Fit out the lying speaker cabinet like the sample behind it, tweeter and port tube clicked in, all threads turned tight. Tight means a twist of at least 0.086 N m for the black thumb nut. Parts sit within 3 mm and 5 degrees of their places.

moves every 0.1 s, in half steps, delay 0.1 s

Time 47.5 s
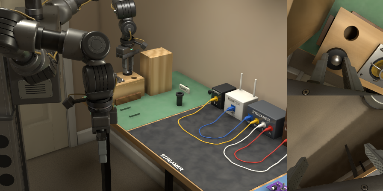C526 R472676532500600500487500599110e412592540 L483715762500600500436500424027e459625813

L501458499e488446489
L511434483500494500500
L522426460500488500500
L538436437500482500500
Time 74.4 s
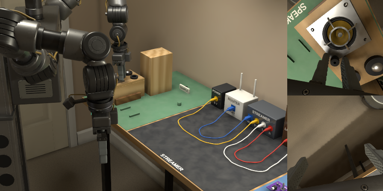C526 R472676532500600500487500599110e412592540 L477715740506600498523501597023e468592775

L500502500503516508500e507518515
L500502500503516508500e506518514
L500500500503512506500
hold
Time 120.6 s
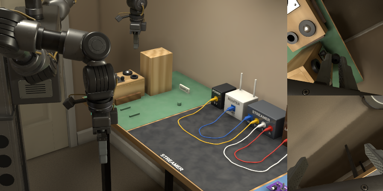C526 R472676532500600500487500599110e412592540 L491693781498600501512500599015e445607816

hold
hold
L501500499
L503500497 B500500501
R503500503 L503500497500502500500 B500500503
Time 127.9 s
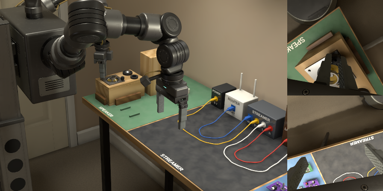C526 R522676576500600500450500587110e463592560 L455714744500600500520500598014e442615796

hold
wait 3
L500504500500500500510
L500504500500500500508
hold
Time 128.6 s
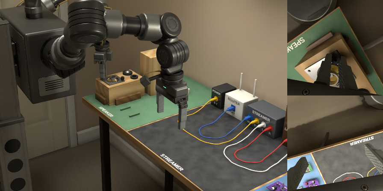C526 R522676576500600500450500587110e463592560 L455714744500600500520500598014e442615796

hold
hold
hold
L497498500500504500500
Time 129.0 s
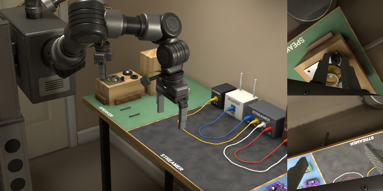C526 R522676576500600500450500587110e463592560 L455715744500600500520500598022e443616796

L493498502500508500500
L492500503500508500500
hold
hold
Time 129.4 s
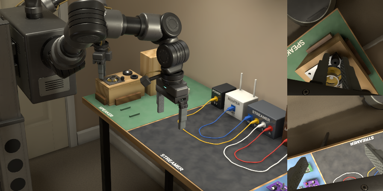C526 R522676576500600500450500587110e463592560 L454715745500600500524500597022e442615796

hold
L500500500500512500477
L500500500500532500500
L500500500500570500500e500496497
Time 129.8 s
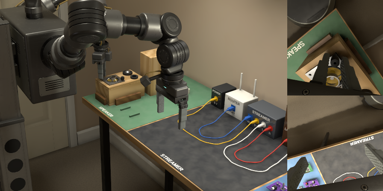C526 R522676576500600500450500587110e463592560 L454715745500600500530500595016e442616797

L500500500500602500500
L500500500500620500500
L500500500500624500500e500500500
L500500500500624500500
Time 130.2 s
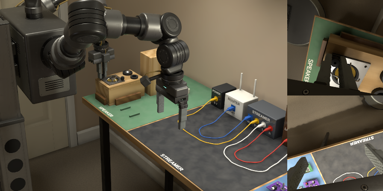C526 R522676576500600500450500587110e463592560 L454715745500600500585500553014e442616797

L499500499500626500500
L499500499500626500500e501498499
L499500499500626500500
L499500499500624500500
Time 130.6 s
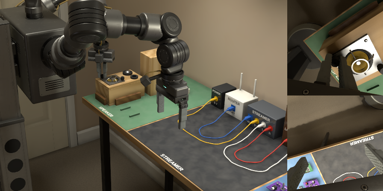C526 R522676576500600500450500587110e463592560 L454715745500600500595500469014e442615796

L499500499500624500500e500500500
L499500499500626500500
L499500499500626500500
L499500499500624500500e500500500
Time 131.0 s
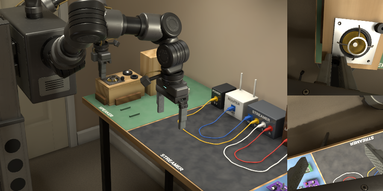C526 R522676576500600500450500587110e463592560 L454715745500600500536500407014e442615796

L497500500500624500500
L497500500500624500500
L497500500500624500500e500498500
L497500500500624500500
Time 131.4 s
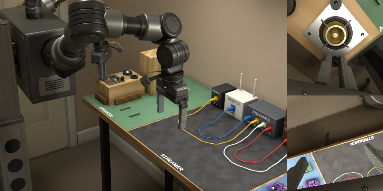C526 R522676576500600500450500587110e463592560 L454715745500600500452500412014e442616797

L499500501500624500500
L499500501500624500500
L499500501500624500500e499498499
L499500501500624500500
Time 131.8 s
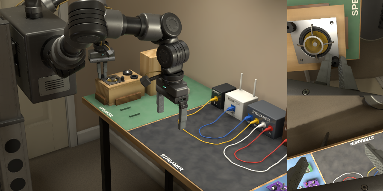C526 R522676576500600500450500587110e463592560 L454715745500600500402500481014e442616797

L499500501500624500500
L499500501500626500500
L500500500500624500500e501496499
L500500500500626500500
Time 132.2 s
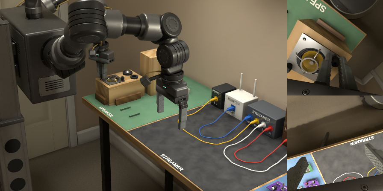C526 R522676576500600500450500587110e463592560 L454715745500600500423500564014e442617797

L500500500500616500500
L500500500500576500500
hold
L500500500500506500500
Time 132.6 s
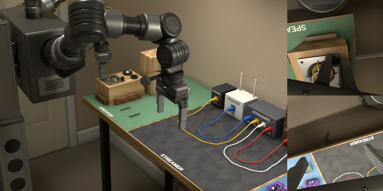C526 R522676576500600500450500587110e463592560 L454715745500600500478500598014e443616797

hold
hold
L500500500500486500510
L500500500500466500509
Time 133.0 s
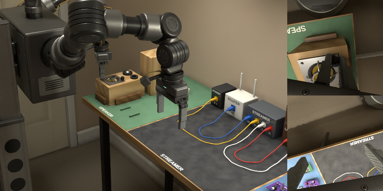C526 R522676576500600500450500587110e463592560 L454715745500600500479500598014e443616797

L500500500500430500500e499494499
L500500500500398500500
L500498500500380500500
L500498500500376500500e499498501
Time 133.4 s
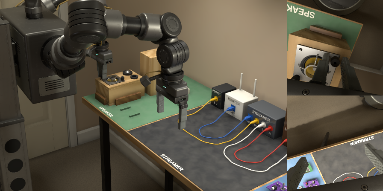C526 R522676576500600500450500587110e463592560 L454715745500600500431500572023e443616796

L499500501500376500500
L499500501500374500500
L500500500500374500500e500498500
L500500500500374500500
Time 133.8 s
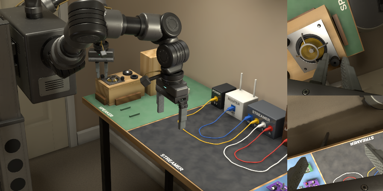C526 R522676576500600500450500587110e463592560 L454715745500600500400500492023e442616797

L500500500500374500500
L499500499500376500500e500498497
L500500500500376500500
L499500501500376500500
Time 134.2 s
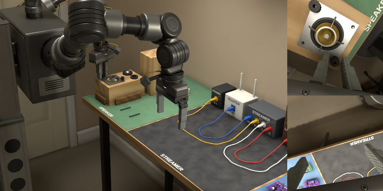C526 R522676576500600500450500587110e463592560 L454715745500600500443500418023e442616797

L500500500500376500500
L500500500500376500500e501496496
L500500500500376500500
L500500500501374501500
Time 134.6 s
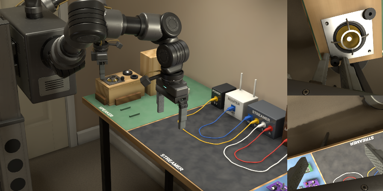C526 R522676576500600500450500587110e463592560 L454715745500600500527500404023e442616797

L500500500500376500500e500498497
L500500500500374500500
L499500501500374500500
L499500501500374500500
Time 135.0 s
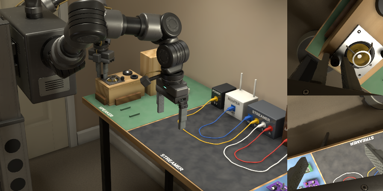C526 R522676576500600500450500587110e463592560 L454715745500600500592500460023e442615796

L500500500500376500500e500496497
L500500500500374500500
L500498500500374500500
L499498499499376501500e499498501
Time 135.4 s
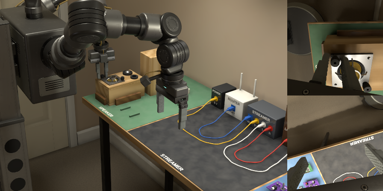C526 R522676576500600500450500587110e463592560 L454715745500600500589500545023e442615796

L500500500499374501500
L499500501500382500500
L500500500500424500500
L500500500500468500500
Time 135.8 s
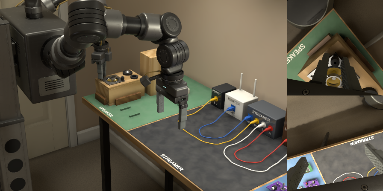C526 R522676576500600500450500587110e463592560 L454715745500600500527500596023e442616797

hold
hold
hold
L500500500500514500477
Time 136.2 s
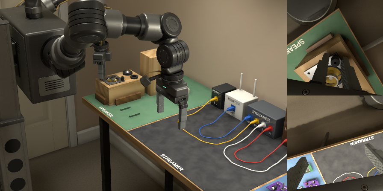C526 R522676576500600500450500587110e463592560 L454715745500600500520500598023e442616797

L500500500500534500500
L500500500500570500500e500494497
L500500500500604500500
L500500500500622500500
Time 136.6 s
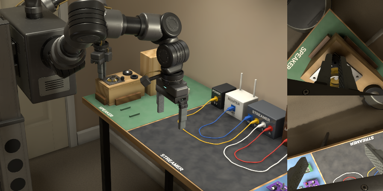C526 R522676576500600500450500587110e463592560 L454715745500600500552500585013e442616797

L500500500500624500500
L500500500500626500500e500498500
L500500500500624500500
L500500500500624500500
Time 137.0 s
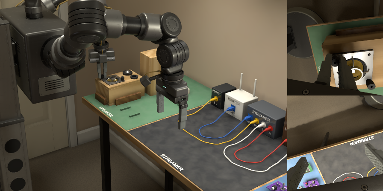C526 R522676576500600500450500587110e463592560 L454715745500600500599500514013e443616796

L500500500500624500500e500498500
L500500500500626500500
L500500500500626500500
L500500500500626500500e500502503
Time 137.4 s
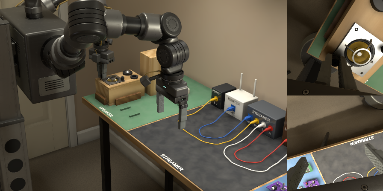C526 R522676576500600500450500587110e463592560 L454715745500600500574500433013e443616796

L500500500500626500500
L500500500500626500500e500496497
L500500500500624500500
L500500500500626500500
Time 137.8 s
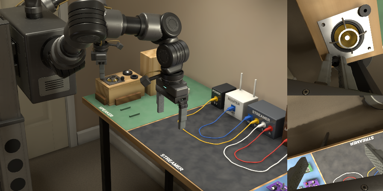C526 R522676576500600500450500587110e463592560 L454715745500600500495500400013e443616796

L500500500500626500500e500500500
L500500500500624500500
L500500500500624500500
L500500500500624500500e499500501
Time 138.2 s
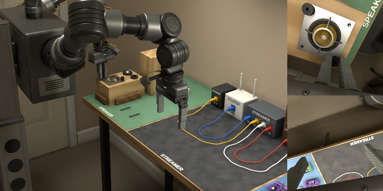C526 R522676576500600500450500587110e463592560 L454715745500600500419500441013e443616796

L500500500500626500500
L500500500500626500500
L500500500500624500500e500498500
L500500500500624500500
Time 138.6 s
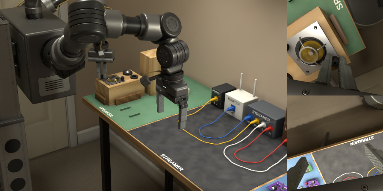C526 R522676576500600500450500587110e463592560 L454715745500600500403500525013e442616797

L500500500500626500500
L500500500500624500500e500500500
L500500500500616500500
L500500500500578500500
